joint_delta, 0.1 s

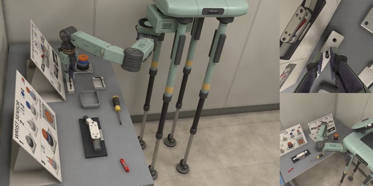R joints -66 100 85 114 79 90 12, 667 60 59, 0 0 -100, -87 -49 0, 16. Torso joints 588. Base. Camera 815 1570 1075, -28 -76 -59, -96 27 11

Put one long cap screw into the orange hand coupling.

R498497505504505496499500 B500500500
